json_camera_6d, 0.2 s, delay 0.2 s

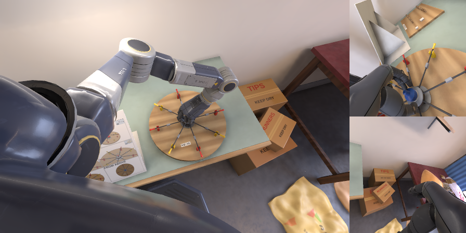R 502 62 253, 0 47 88, 43 -80 43, 96, tips 15 -12 123, 21 106 124, 4 106 125, -13 107 122, -28 104 102. L 60 -2 737, 0 47 88, 93 -33 17, 34, tips 15 -22 124, 24 -71 125, 6 -72 125, -10 -41 66, -22 -39 59. Base. Head 25 62. Camera 1506, 0 -47 -88
{"right": {"position": [0.502, 0.062, 0.253], "rotation": [-0.905, -0.376, 0.198, 0.425, -0.799, 0.425], "gripper": 0.096, "thumb": [0.015, -0.012, 0.123], "index": [0.021, 0.106, 0.124], "middle": [0.004, 0.106, 0.125], "ring": [-0.013, 0.107, 0.122], "little": [-0.028, 0.104, 0.102]}, "left": {"position": [0.060, -0.002, 0.737], "rotation": [-0.372, -0.821, 0.433, 0.928, -0.329, 0.174], "gripper": 0.034, "thumb": [0.015, -0.022, 0.124], "index": [0.024, -0.071, 0.125], "middle": [0.006, -0.072, 0.125], "ring": [-0.010, -0.041, 0.066], "little": [-0.022, -0.039, 0.059]}, "base": [0.000, 0.000, 0.000], "head": [0.439, 1.081]}

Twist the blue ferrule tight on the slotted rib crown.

{"right": {"position": [0.502, 0.062, 0.253], "rotation": [-0.905, -0.376, 0.199, 0.425, -0.799, 0.425], "gripper": 0.096, "thumb": [0.015, -0.012, 0.123], "index": [0.021, 0.106, 0.124], "middle": [0.004, 0.106, 0.125], "ring": [-0.013, 0.107, 0.122], "little": [-0.028, 0.104, 0.102]}, "left": {"position": [0.059, -0.002, 0.737], "rotation": [-0.963, -0.239, 0.128, 0.271, -0.852, 0.448], "gripper": 0.034, "thumb": [0.015, -0.023, 0.124], "index": [0.024, -0.071, 0.125], "middle": [0.006, -0.072, 0.125], "ring": [-0.010, -0.041, 0.066], "little": [-0.021, -0.040, 0.059]}, "base": [0.000, 0.000, 0.000], "head": [0.436, 1.081]}
